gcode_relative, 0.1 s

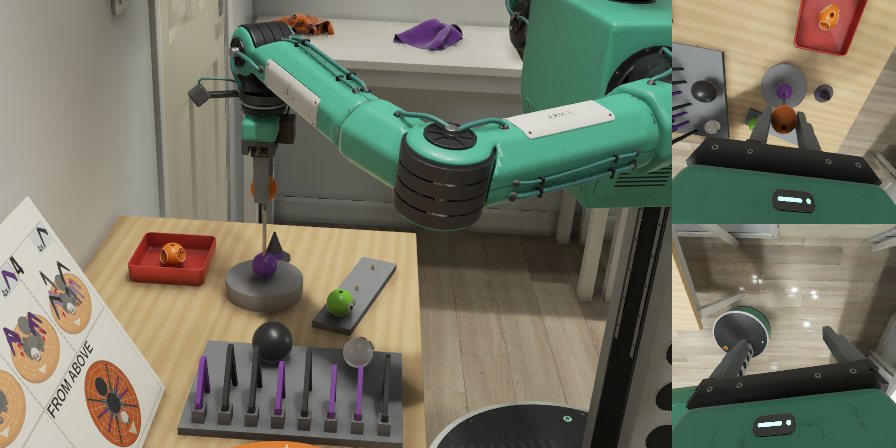R 401 -528 1154, 0 0 -100, 0 -100 0, 110. L 613 89 977, 0 0 -100, -20 -98 0, 35. Base. Camera 692 1273 1493, -14 -89 -43, -99 14 4

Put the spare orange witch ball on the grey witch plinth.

T2 G91 G1 X0.0 Y0.4 Z-2.0 A0.0 B0.0 C0.0 S33.0
